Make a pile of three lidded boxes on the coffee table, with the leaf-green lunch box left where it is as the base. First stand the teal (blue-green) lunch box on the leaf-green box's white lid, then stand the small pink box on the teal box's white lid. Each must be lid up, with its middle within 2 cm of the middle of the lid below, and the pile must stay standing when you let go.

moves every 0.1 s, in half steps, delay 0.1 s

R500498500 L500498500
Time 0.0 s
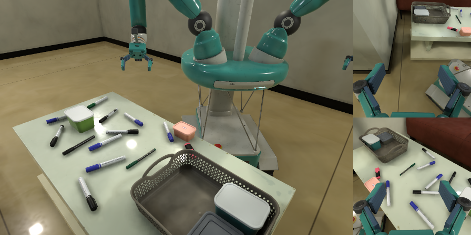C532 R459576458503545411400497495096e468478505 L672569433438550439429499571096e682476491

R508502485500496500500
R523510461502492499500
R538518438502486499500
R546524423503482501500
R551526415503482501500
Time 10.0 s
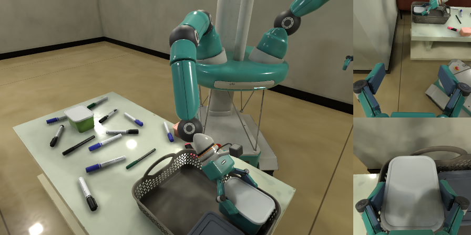C532 R546616333560556443431500427092e506535420 L672569433438550439429499571096e682476490

R496420505
R490422507
R488432508
R491448509
R496472506
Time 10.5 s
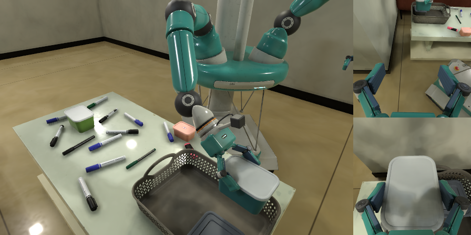C532 R543597335560556443431500427092e503518423 L672569433438550439429499571096e682476490

hold
R500496500
hold
R495496503
R475496517500508500500
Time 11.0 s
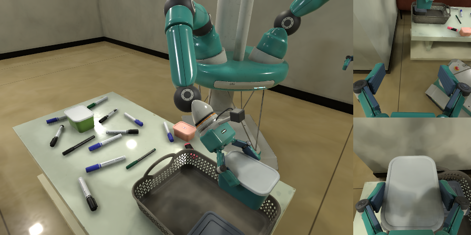C532 R543596335560556443431500427092e503517423 L672569433438550439429499571096e682476490

R451496536500516500500
R429494554500520500500
R418494563500524500500
R412494565500526500500
R413496567500526500500
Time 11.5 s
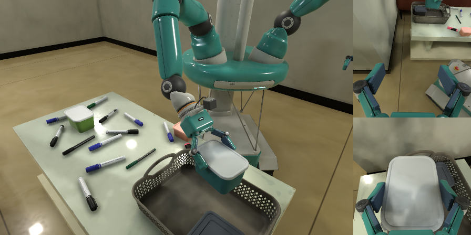C532 R524596350548556432418500443092e491506432 L672569433438550439429499571096e682476490

R413496567500524500500
R412496565500524500500
R412494565500526500500
R412496565500526500500
R412496565500526500500
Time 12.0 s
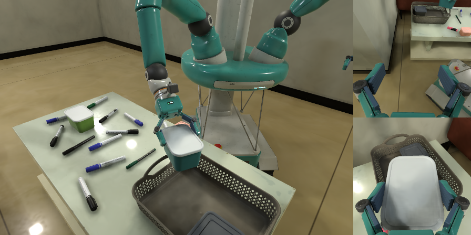C532 R500595368530555422407500464092e479498445 L672569433438550439429499571096e682476490

R412496565500526500500
R412496565500526500500
R411496564500526500500
R411498564500528500500
R412498565500528500500
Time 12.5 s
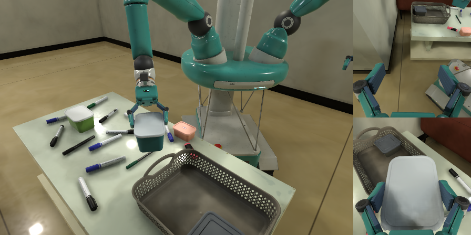C532 R475595386509555417401500489092e469494458 L672569433438550439429499571096e682476490

R412498565500526500500
R412498565500526500500
R410498566500526500500
R411498568500526500500
R413500567500526500500
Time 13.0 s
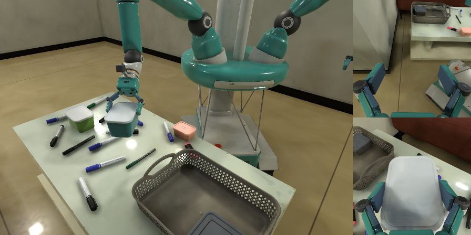C532 R451595405489555417401501514092e463493471 L672569433438550439429499571096e682476490

R412500565500528500500
R410498566500528500500
R411498568500526500500
R413500567502526499500
R413502567502526499500
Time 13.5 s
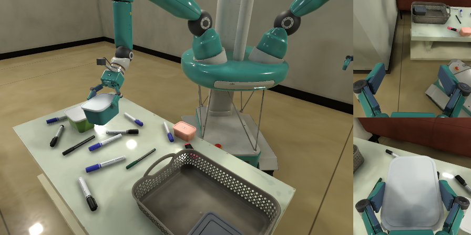C532 R426596423469556423408501538092e458494482 L672569433438550439429499571096e682476490

R413502567501526502500
R413502567501528502500
R413500567500528500500
R413502567500526500500
R419516562500524500500
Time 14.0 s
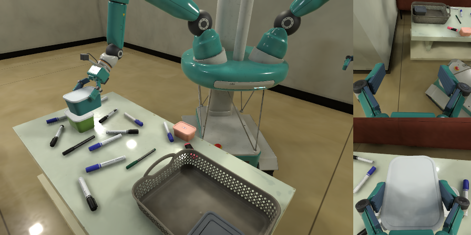C532 R402597442451556433420501560092e455497490 L672569433438550439429499571096e682476490

R433528553500522500500
R458538533501514502500
R482542514501506502500
R496536502
R500524500500500500510
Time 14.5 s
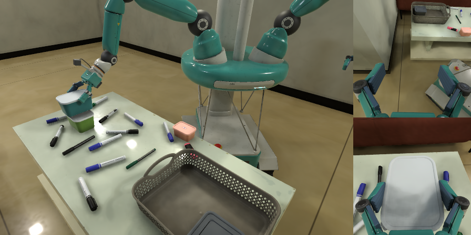C532 R392607450444556439427501568092e449507491 L672569433438550439429499571096e682476490

R502510499
hold
hold
hold
R500498500
hold
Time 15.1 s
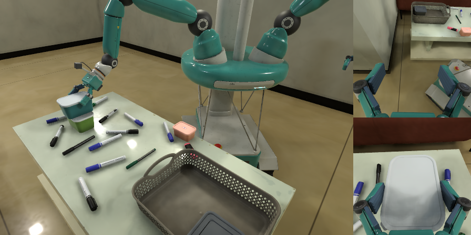C532 R392609449444556439427501568096e449508491 L672569433438550439429499571096e682476490

hold
R506472508
R517446516
R531432518500494500500
R546440515500484500500
R561466505502474499500
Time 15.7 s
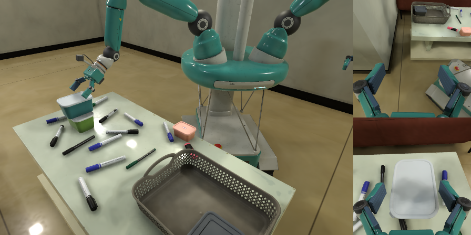C532 R397598453446556437425501566096e454496495 L672569433438550439429499571096e682476490

R572494495501466497500
R576508490499464498500
R577510492500464500500
R577510492502462499500
R577510492502462499500
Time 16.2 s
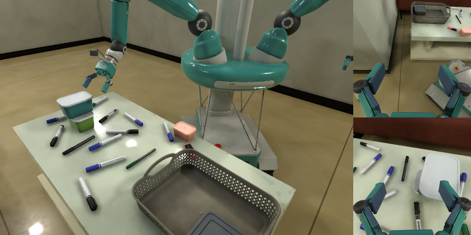C532 R417597451468557424408500539096e455494498 L672569433438550439429499571096e682476490

R579510491502462499500
R579510491502464499500
R577510492502464499500
R577510492502462499500
R577510492500462500500
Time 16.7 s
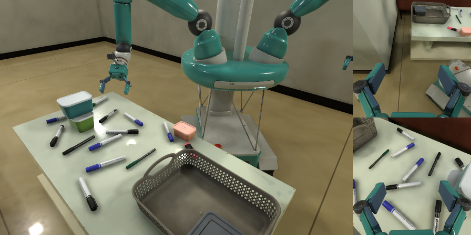C532 R438600449496558419400500505096e454495498 L672569433438550439429499571096e682476490

R577510492500464500500
R579512491502464499500
R579516491502464499500
R580520490502462499500
R582522489502462499500
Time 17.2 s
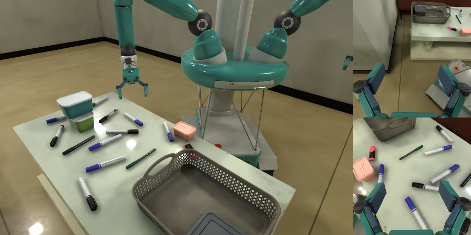C532 R460604447524559423404500471096e453499494 L672569433438550439429499571096e682476490

R583524487501464502500
R585528486501464502500
R588532484502464499500
R589538481502464499500
R583540482501468502500
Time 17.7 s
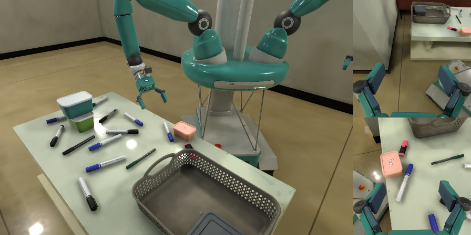C532 R484613443549560436420500440096e451507483 L672569433438550439429499571096e682476490

R572538483501474502500
R555530485500480500500
R536522491500486500500
R518510495
hold
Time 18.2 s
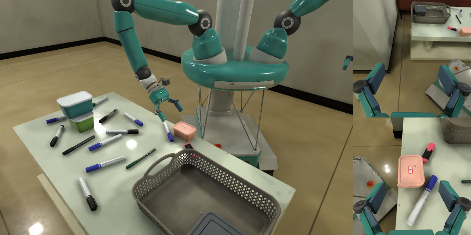C532 R500622439560560447434500425096e451516473 L672569433438550439429499571096e682476491

hold
hold
R514512488
R529526474
R535534468
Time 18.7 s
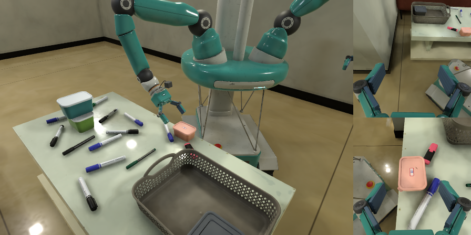C532 R503625436560560447434500425096e451520470 L672569433438550439429499571096e682476490

R534534469
R530528476
R523522479
R512510489
hold
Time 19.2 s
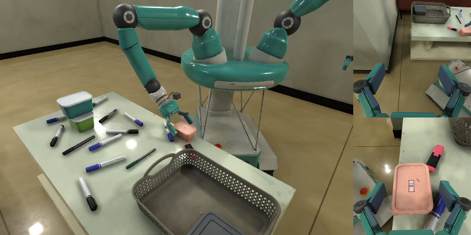C532 R510632429560560448434500425096e454528461 L672569433438550439429499571096e682476491

R500498500
R500498500500500500466
hold
hold
hold
hold
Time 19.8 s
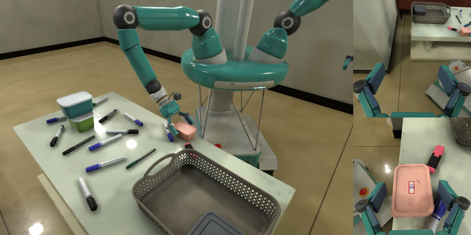C532 R510632429560560447434500425083e454528461 L672569433438550439429499571096e682476490

hold
hold
hold
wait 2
R498476501
R498454501
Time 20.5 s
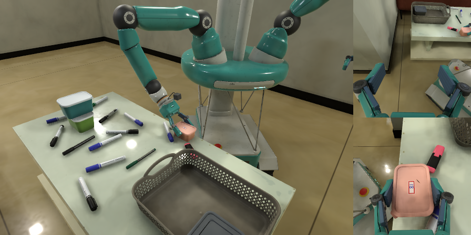C532 R510632429560560447434500425065e454526462 L672569433438550439429499571096e682476490

R496440500
R491434500
R487440502
R488456504
R492476502
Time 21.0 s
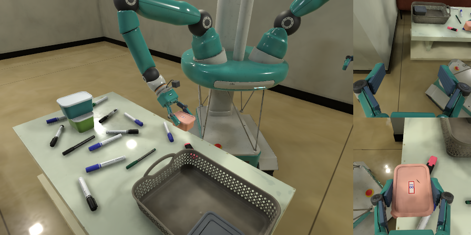C532 R508616430560561448434500425065e456510465 L672569433438550439429499571096e682476490

hold
hold
hold
hold
R477480503500510500500
R450460508500520500500
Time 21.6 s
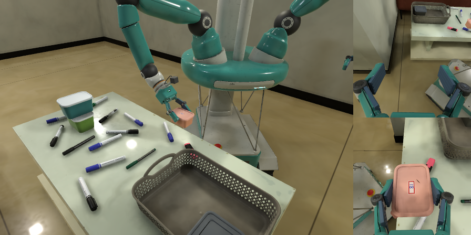C532 R507614430560560447433500425065e456508467 L672569433438550439429499571096e682476490

R429446512500526500500
R419442513500532500500
R412444513500536500500
R411448514499536498500
R409454515499536498500
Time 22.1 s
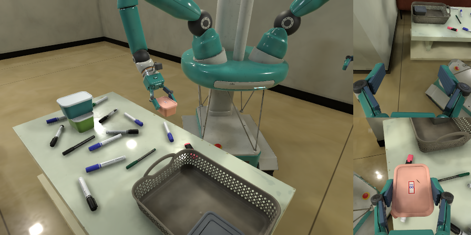C532 R485600433542561432415500448065e459492482 L672569433438550439429499571096e682476490

R408458514500536500500
R408462514499536503500
R408466514498536501500
R408470514500538500500
R409474515500538500500
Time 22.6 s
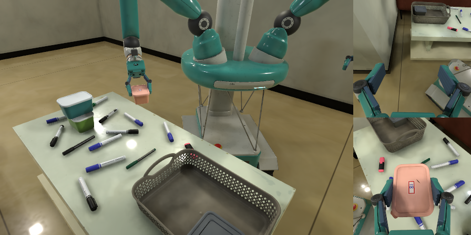C532 R460590437516560422402500480065e463484491 L672569433438550439429499571096e682476490

R409478515500536500500
R409482515500536500500
R409484515501538502500
R409486515501538502500
R410490517500536500500
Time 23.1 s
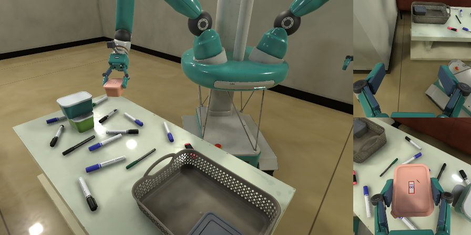C532 R435585441488560421401500515065e465482494 L672569433438550439429499571096e682476490

R410494517500536500500
R409496515500538500500
R409498515501538502500
R410502517501536502500
R410506517500536500500
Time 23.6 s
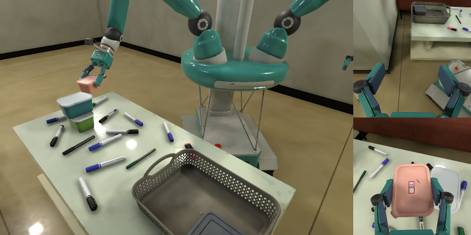C532 R409584446462560430412500548065e462485494 L672569433438550439429499571096e682476490

R416518516500534500500
R430530513501530502500
R456538507501520502500
R481540503
R496534500
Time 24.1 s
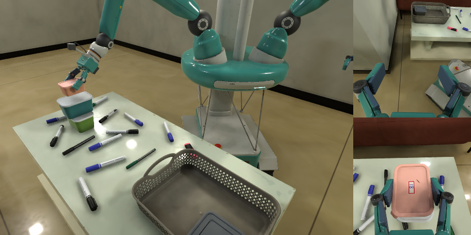C532 R392592449446560442427500568065e456494492 L672569433438550439429499571096e682476490

R500524500500500500531
R502512499
hold
hold
R501498502
